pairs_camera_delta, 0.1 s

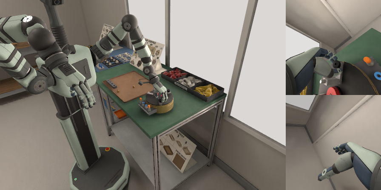R -192 10 572, 7 84 54, 81 27 -53, 81, tips 13 -10 103, 18 89 104, 3 89 105, -11 90 102. L 111 30 1142, 6 84 54, -75 -31 58, 29, tips 13 -18 105, 20 -60 105, 5 -59 105, -8 -34 52. Base. Camera 762, -7 -84 -54

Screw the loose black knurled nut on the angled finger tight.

R: position x=+0 y=+1 z=-1 | L: position x=+0 y=+0 z=-2 rotation rx=-1.5 ry=-18.5 rz=-12.3 grip=-1 thumb thumb_x=+0 thumb_y=+0 thumb_z=+0 index index_x=+0 index_y=+1 index_z=+0 middle middle_x=+0 middle_y=+0 middle_z=+0 ring ring_x=+0 ring_y=+0 ring_z=+3 | base forward=+0 left=+0 turn_left=+0.0
